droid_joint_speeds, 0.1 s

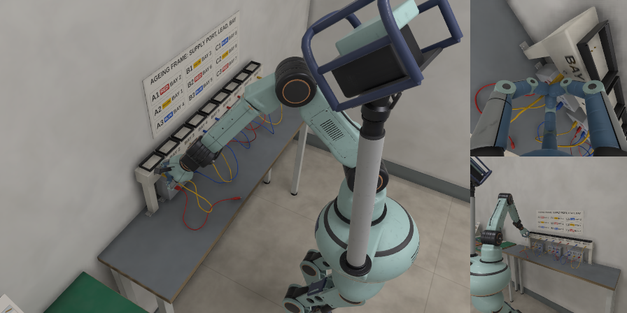R joints -27 27 107 105 -21 -23, 564 215 175, 61 -2 -79, 36 -89 30, 0, tips 0 -7 133, 6 4 130, -7 8 134. Torso joints 278. Base. Camera -101 924 1178, 36 -63 -69, -87 -49 0

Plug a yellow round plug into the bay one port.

[0.05, 0.06, -0.12, 0.15, 0.02, -0.20, 1.00, 0.000, 0.000, 0.000, 0.000, 0.000, 0.000, 0.000, 0.000, 0.000, 0.000, 0.000, 0.000, 0.00]
